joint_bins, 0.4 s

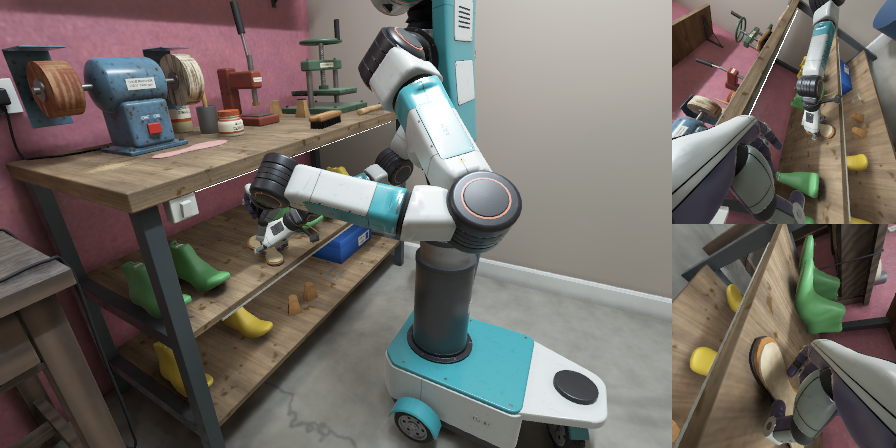R joints 36 -1 -68 71 -17 -48 7, 521 153 479, 51 -27 -82, 47 88 0, 16, tips 17 22 105, 17 73 104, 7 33 70, -8 28 64, -17 31 56. L joints -39 25 51 132 95 -61 -80, 303 377 710, 48 3 -88, -57 77 -28, 38, tips 15 -9 115, 15 -87 116, 6 -36 87, -9 -31 78, -18 -33 70. Torso joints 226. Camera -234 876 1021, 51 -76 -41, -84 -54 -6

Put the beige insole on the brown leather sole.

128 128 128 129 128 127 128 47 128 121 130 127 135 130 128 128 128 127 128 129 128 128 128 128 128 128 128 128 128 128 104 128 128 128 128 128 128 128 128 128 128 128 128 128 128 128 128
